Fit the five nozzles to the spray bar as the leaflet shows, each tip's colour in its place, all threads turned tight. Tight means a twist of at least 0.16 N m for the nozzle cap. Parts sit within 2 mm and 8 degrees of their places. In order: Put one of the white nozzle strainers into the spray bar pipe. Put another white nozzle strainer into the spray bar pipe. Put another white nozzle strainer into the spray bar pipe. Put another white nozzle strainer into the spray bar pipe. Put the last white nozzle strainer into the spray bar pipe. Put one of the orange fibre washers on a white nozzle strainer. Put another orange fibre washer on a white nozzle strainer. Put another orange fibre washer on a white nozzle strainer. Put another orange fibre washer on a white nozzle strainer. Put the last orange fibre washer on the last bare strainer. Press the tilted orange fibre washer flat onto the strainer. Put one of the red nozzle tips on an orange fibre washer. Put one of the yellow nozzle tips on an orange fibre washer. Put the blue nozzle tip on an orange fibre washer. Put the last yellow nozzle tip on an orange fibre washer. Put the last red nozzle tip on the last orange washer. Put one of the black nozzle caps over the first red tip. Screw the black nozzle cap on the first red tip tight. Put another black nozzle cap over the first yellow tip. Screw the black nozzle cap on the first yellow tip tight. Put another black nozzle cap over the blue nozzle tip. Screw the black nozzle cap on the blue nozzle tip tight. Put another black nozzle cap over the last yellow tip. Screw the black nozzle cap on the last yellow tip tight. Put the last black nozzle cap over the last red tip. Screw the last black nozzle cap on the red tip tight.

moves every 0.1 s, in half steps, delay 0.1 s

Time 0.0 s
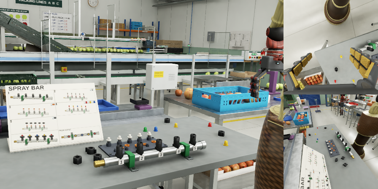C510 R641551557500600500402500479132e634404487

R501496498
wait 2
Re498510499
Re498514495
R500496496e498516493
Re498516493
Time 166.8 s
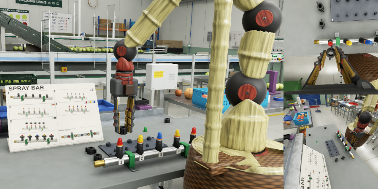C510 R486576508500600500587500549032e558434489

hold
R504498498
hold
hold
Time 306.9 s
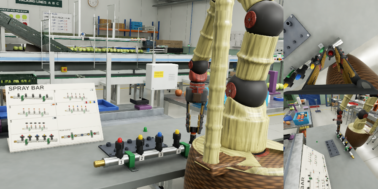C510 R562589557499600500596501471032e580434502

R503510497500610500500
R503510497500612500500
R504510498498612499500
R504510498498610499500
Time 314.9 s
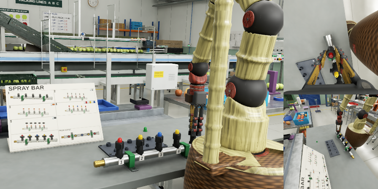C510 R562591557500600500510500400032e579434504

R503496500500610500500
R503498500500610500500
R503498500500610500500
R503498500501610498500
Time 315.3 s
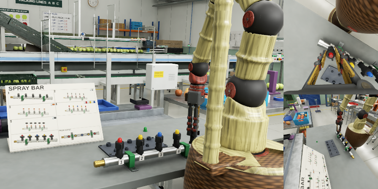C510 R562591556500600500435500424032e579434504

R503498500501610498500
R503498500500612500500
R503498500502612501500
R503498500501610498500
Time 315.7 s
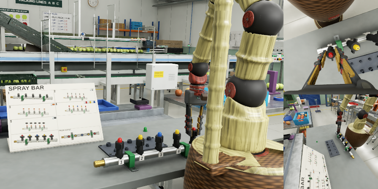C510 R561591556500600500400500496032e579434504

R502498501501610498500
R503498503500610500500
R504498501500610500500
R504496501501610498500
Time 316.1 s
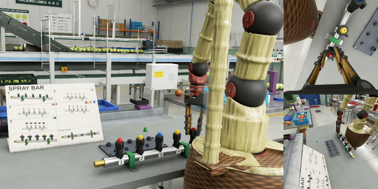C510 R561591556499600499428500570032e579434504

R504498501501610498500
R504498501501610498500
R504498501501610498500
R504498501500610500500
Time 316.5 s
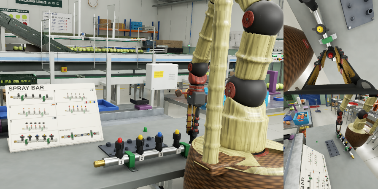C510 R561591557500600500501500600032e579434504

R504498501500610500500
R504498501500610500500
R504496501498604499500
R504496501498580499500
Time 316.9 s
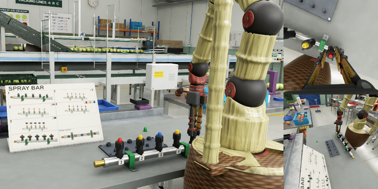C510 R561591557500600500572500569032e579434504

R503496500500552500531
R503496500500526500500
hold
hold
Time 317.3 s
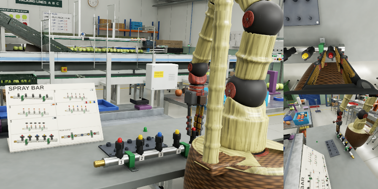C510 R561591557500600500587500549032e579434504

hold
hold
hold
hold
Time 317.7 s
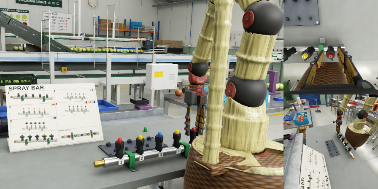C510 R561591557500600500587500550059e579434504

hold
hold
R503498497500492500500
R503498497500454500500
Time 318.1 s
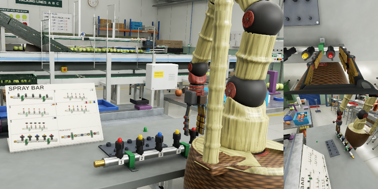C510 R561591557500600500586500552063e579434504

R503498497500414500500
R504498498500394500500
R504498498500392500500
R503496500500392500500
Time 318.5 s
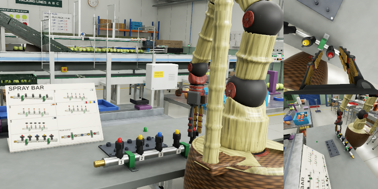C510 R562592557500600500532500595063e579434504

R501496498500390500500
R501498498499390502500
R504498498499390502500
R503498500500390500500
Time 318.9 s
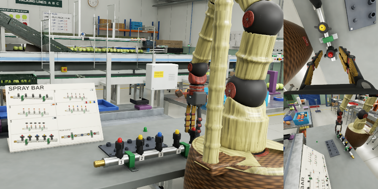C510 R562591557500600500453500588063e579434504

R503496500500390500500
R501498498500390500500
R503498500500392500500
R503498500500392500500
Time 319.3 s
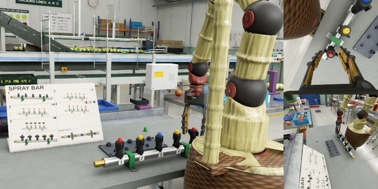C510 R562591557501600500404500527063e579434504

R503496500499390502500
R503496500499390502500
R503498500500390500460
R501498498500390500460
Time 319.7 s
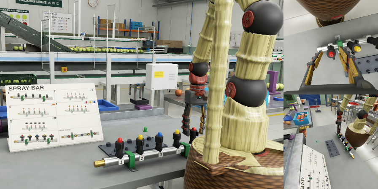C510 R562591557500600500414500449063e579434504

R501498498500398500460
R500498500500436500500
R501498498
R501496498502496501460
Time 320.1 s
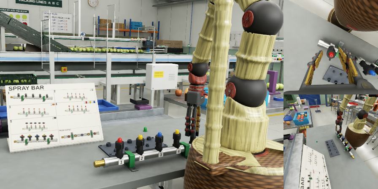C510 R562592557500600500448500414054e579434505

R503496500502500501460
R503498500500500500460
R501498498500500500463
hold
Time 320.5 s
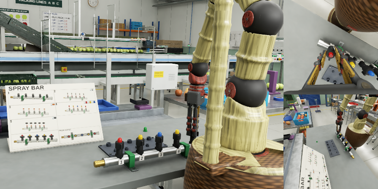C510 R561591557500600500449500414032e579434504

hold
R503498500500544500500
R503498500500588500500
R503498500500606500500
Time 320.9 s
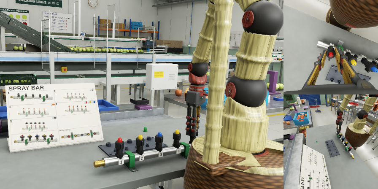C510 R561591557500600500425500434032e579434504

R503498500500606500500
R503498500500606500500
R504498501501606498500
R506498499501606498500
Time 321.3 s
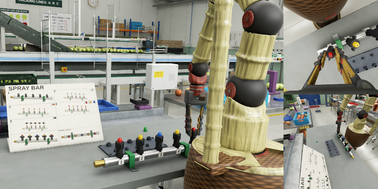C510 R561591556500600500400500505032e579434504

R506498499500606500500
R506498499500606500500
R504498498501606498500
R504498498501606498500
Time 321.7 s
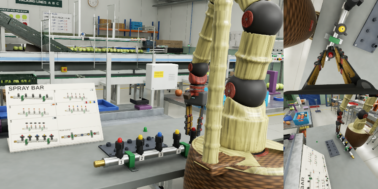C510 R561592557500600500433500574032e579434504

R504498498500606500500
R504498498500606500500
R504498498500606500500
R504498498500606500500
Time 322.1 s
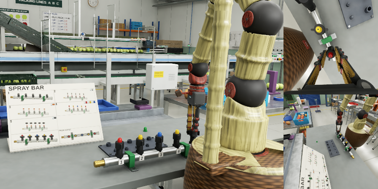C510 R561592557500600500504500600032e579434504

R505498497500606500500
R505498497500606500500
R504498498498602499500
R503498497498578499500
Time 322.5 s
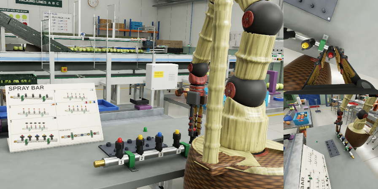C510 R561592557500600500573500568032e579434504

R503498497500550500531
R504498495500524500500
hold
R503498497
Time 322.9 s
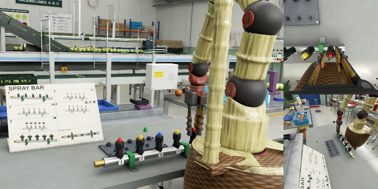C510 R562592556500600500587500550037e579434504

R502496501500500500500
hold
hold
R501498498
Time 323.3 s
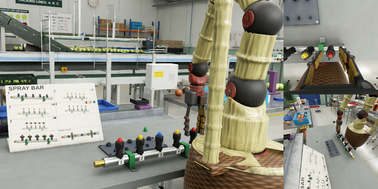C510 R562592557500600500587500550063e579434504

R501498498500492500500
R501498498500454500500
R501498498500412500500
R503498500500392500500
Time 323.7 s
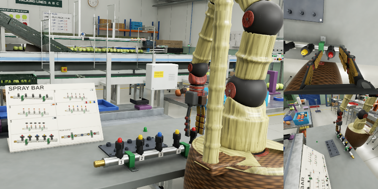C510 R561592556500600500566500575063e579434504

R504498498500388500500
R504496498500388500500
R503496497499388502500
R501498498499386502500
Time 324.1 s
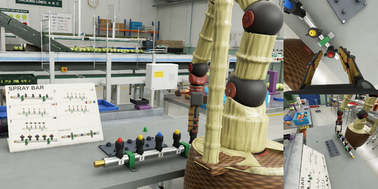C510 R562592556500600500490500599063e579434504

R503498500500386500500
R503498500500388500500
R503496500500388500500
R503498500500388500500
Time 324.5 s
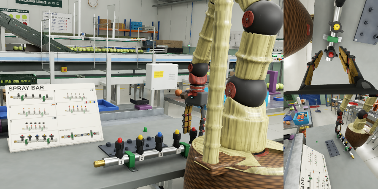C510 R562592556500600500419500559063e579434504

R503498500500388500500
R501498498500388500500
R501496498500388500500
R503496500500386500500
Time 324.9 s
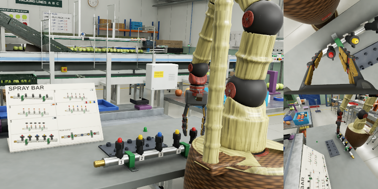C510 R562592556500600500402500480063e579434504

R503498500500386500500
R502498501500388500500
R500498500500388500500
R501498498500388500500
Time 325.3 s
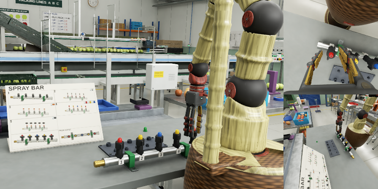C510 R562592557500600500449500414063e579434505

R501498498500388500500
R501496498500388500500
R501496498500388500500
R501498498500388500500
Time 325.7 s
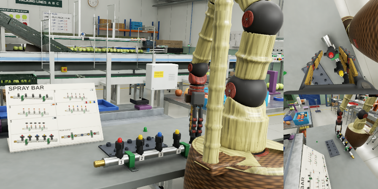C510 R561592557500600500529500404063e579434505

R501498498500386500500
R501498498500386500500
R501498498500388500460
R503498497500388500460
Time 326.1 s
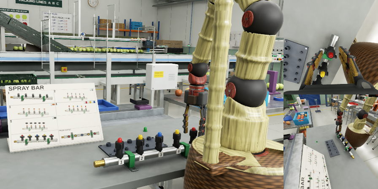C510 R561592557500600500590500457063e579434505

R503496497500396500460
R501496498499434502500
R501498498499474502460
R503498500500496500460
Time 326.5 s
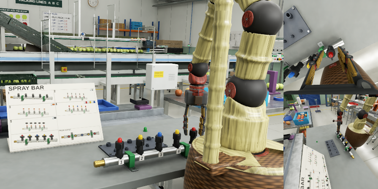C510 R561592557500600500600500507046e579434505

R503498500500502500460
R501498498500502500463
hold
hold
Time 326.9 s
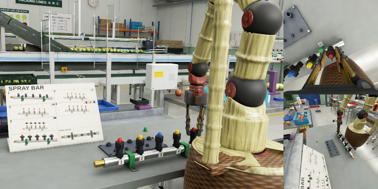C510 R561592557500600500600500506032e579434505

R503498500500544500500
R503498500500590500500
R503498500500608500500
R503498500500608500500
